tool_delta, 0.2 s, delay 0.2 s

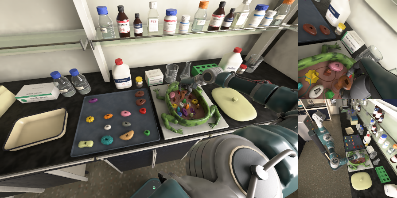R 219 525 504, -1 100 1, -61 -1 79, 20, tips 15 23 125, 15 70 126, 6 45 65, -10 42 58, -22 41 52. Base. Head -38 49. Camera 603, 0 76 65, 100 0 0

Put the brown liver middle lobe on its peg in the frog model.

R500499508500500502485t501507499i501493499m500500500r500500500l500500501 B500500500 E501500
